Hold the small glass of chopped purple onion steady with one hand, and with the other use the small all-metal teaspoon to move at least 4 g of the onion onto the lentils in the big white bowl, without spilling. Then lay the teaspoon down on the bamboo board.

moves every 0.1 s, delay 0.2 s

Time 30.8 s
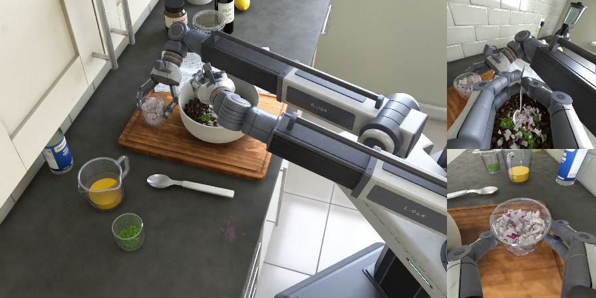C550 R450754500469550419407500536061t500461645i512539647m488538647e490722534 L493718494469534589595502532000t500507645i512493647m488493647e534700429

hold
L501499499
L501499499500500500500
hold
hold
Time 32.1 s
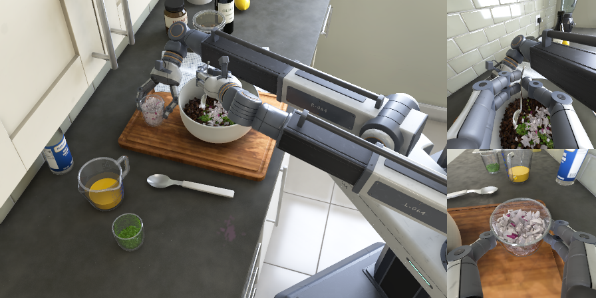C550 R450754500469550419407500536061t500461645i512539647m488538647e490722534 L483708495457528586590509542000t500507645i512493647m488493647e531695432

L458492493515484492500
L459499492515485493500
L462500492515485493500
L467501491514487494500
L473501493513489495500
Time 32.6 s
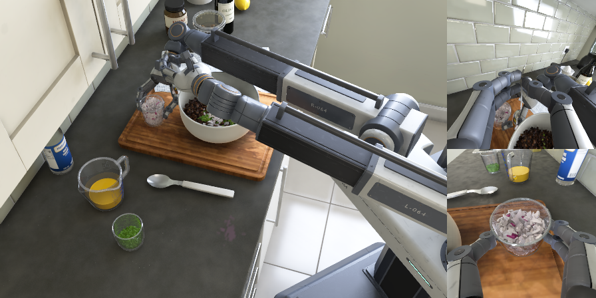C550 R450754500469550419407500536061t500461645i512539647m488538647e490722534 L463703492440515578577485562000t500507645i512493647m488493647e521698434

L477506493510491497500
L481512495509492498500
L484518495508493498500
L486524496507494499500t500489495i500510495
L489526496505495499500
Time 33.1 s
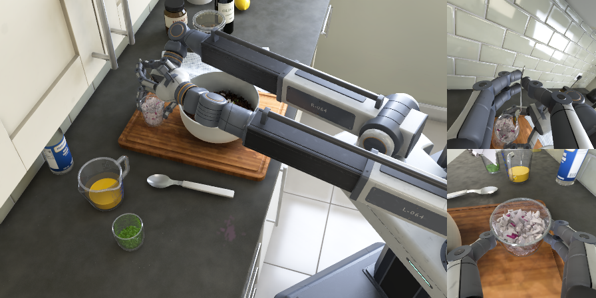C550 R450754500469550419407500536061t500461645i512539647m488538647e490722534 L448708489427505568562464570000t500507645i512493647m488493647e515707437

L493526497504496498500
L496524497504498498500
L498523498503499498500
L500523498502499498500
L501522499502499498500
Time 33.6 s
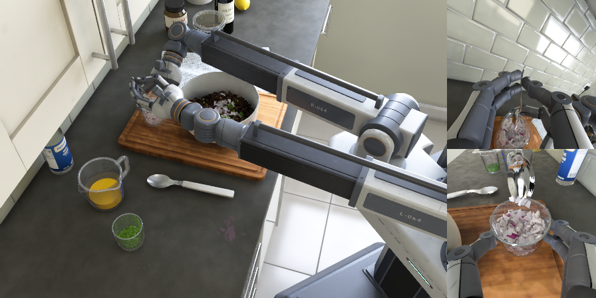C550 R450754500469550419407500536061t500461645i512539647m488538647e490722534 L444722487423502564557457570000t500508645i512493647m488493647e514720438

L500520499502499498500
L499516499502500497500
L498512498504499494500
L497511497505498492500
L496510498507497489500
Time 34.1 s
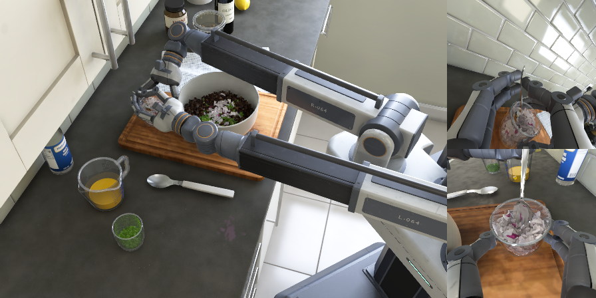C550 R450754500469550419407500536061t500461645i512539647m488538647e490722534 L443732487422504563553450569000t500508645i512493647m488494646e513727438

L495511497509496487500
L495510497510496486500
L496510496510496486500
L497509496512497486500
L497508496513497486500
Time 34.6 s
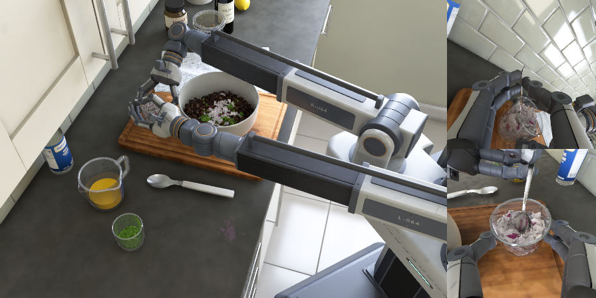C550 R450754500469550419407500536061t500461645i512539647m488538647e490722534 L441737486420511559537432563000t500508645i512493647m488494646e512728439

L498506496513497487500
L498504495513497488500
L498501494512497491500
L498498493511497493500
L499496493510498494500
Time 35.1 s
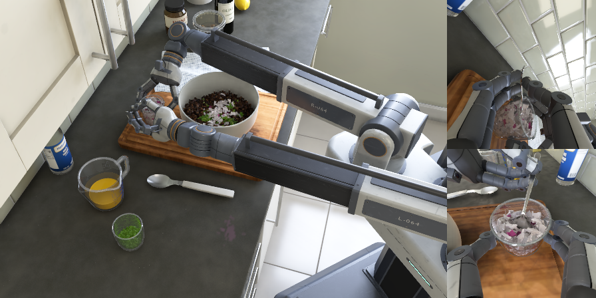C550 R450754499469550419407500536061t500461645i512539647m488538647e490723534 L439741484420517558516413547000t500508645i512493647m488494646e510729438

L499495494509498495500
L500495495508498495500
L500496496507498495500
L500497496507499496500
L500498496507499496500
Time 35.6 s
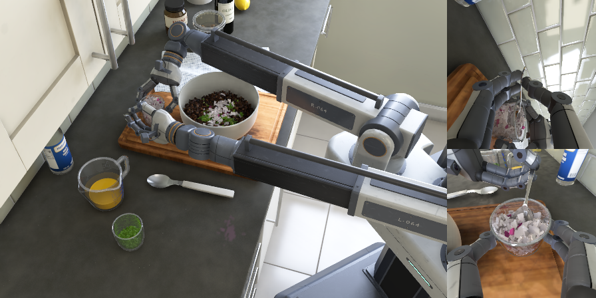C550 R450754499469550419407500536061t500461645i512539647m488538647e490722534 L439740481420516557504405532000t500508645i512494646m488493647e510728436

L500498495507498496500
L500498496508498495500
L501500495511498493500
L501503495514497492500
L502505495517496490500
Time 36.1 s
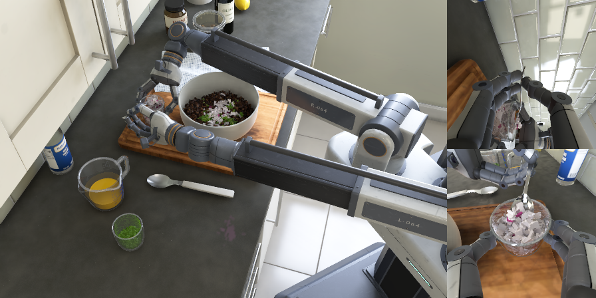C550 R450754499469550419407500536061t500461645i512539647m488538647e490722534 L438740479419515557494402517000t500508645i512494646m488493647e510728434

L502505496517496489500
L502503497511498493500
hold
L501500499501500500500
hold
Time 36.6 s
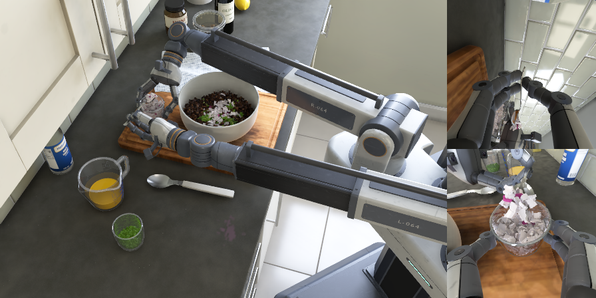C550 R450754499469550419407500536061t500461645i512539647m488538647e490722534 L439742477418513556481402495000t500508645i512494646m488493647e511731433

hold
hold
hold
L501493499503499500500
L501489499506499500500
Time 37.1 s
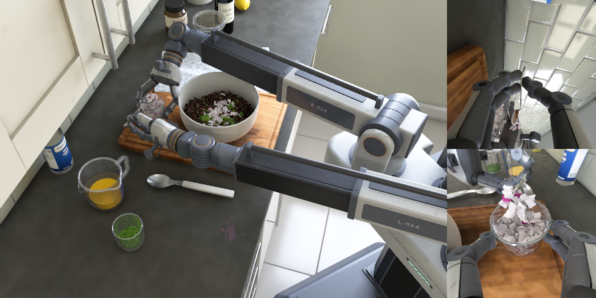C550 R450754499469550419407500536061t500461645i512539647m488538647e490722534 L439742477418513556481402495000t500508645i512494646m488493647e511731433

L501487499507499499500
L501486499506499499500
L501484499505499500500
L502483499504500500500
L505481499502503500500
